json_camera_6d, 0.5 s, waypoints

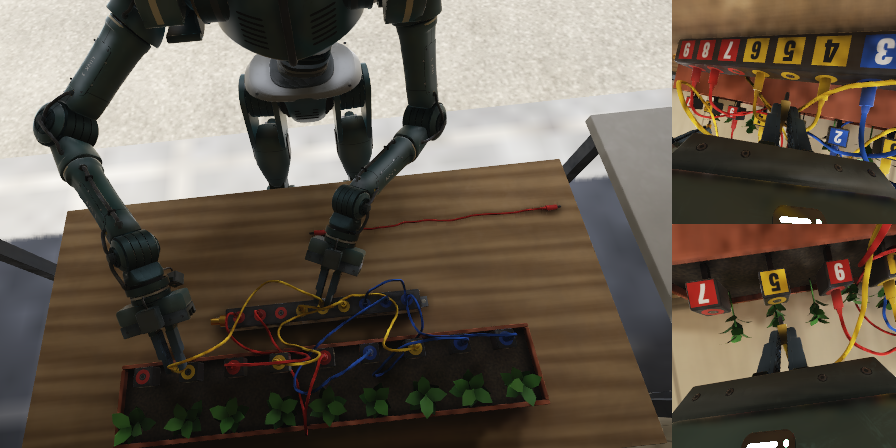R -281 244 693, 27 95 12, 96 -28 8, 11. L -26 155 819, -27 95 15, 94 29 -16, 11. Base. Camera 1729, -4 -40 -92
{"right": {"position": [-0.281, 0.244, 0.693], "rotation": [-0.106, -0.094, 0.990, 0.956, -0.285, 0.075], "gripper": 0.011}, "left": {"position": [-0.026, 0.155, 0.819], "rotation": [0.201, -0.098, 0.975, 0.941, 0.294, -0.165], "gripper": 0.011}, "base": [0.000, 0.000, 0.000]}

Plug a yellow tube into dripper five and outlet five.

{"right": {"position": [-0.279, 0.254, 0.710], "rotation": [-0.106, -0.094, 0.990, 0.956, -0.285, 0.076], "gripper": 0.000}, "left": {"position": [-0.026, 0.154, 0.819], "rotation": [0.202, -0.098, 0.974, 0.941, 0.295, -0.165], "gripper": 0.000}, "base": [0.000, 0.000, 0.000]}
